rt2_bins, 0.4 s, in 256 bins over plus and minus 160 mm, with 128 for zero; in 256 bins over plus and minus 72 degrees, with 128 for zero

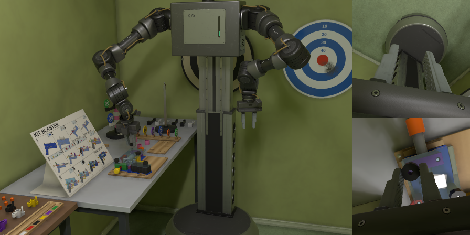R 376 -314 83, -26 0 -97, 3 100 0, 25. L 250 250 181, 0 0 -100, 42 -91 0, 37. Base. Camera 2123 557 716, -91 -33 -25, -33 94 -3

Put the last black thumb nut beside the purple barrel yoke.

0 128 128 118 128 128 128 221 128 128 128 128 128 128 168 128 128 128
